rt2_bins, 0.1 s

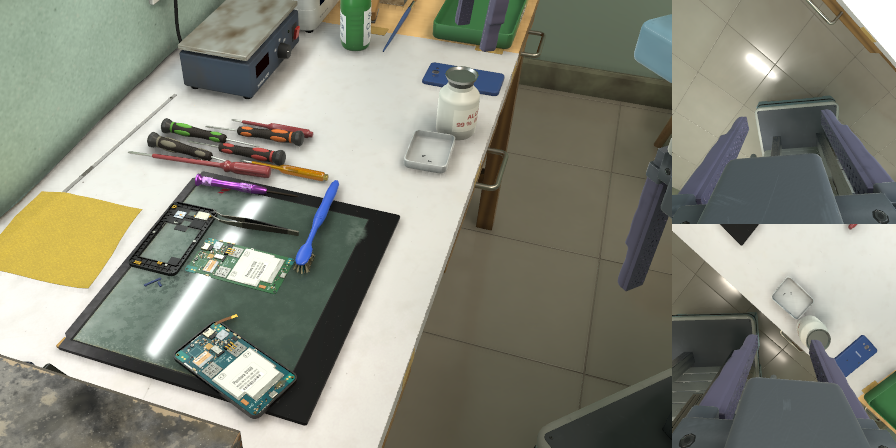R 463 -424 961, 6 -5 -100, -11 -99 4, 57. L 615 55 993, 0 0 -100, 0 -100 0, 80. Camera 977 269 1382, -32 -68 -66, -90 43 -1

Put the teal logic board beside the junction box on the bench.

0 145 136 128 124 122 117 73 128 128 128 128 128 128 0
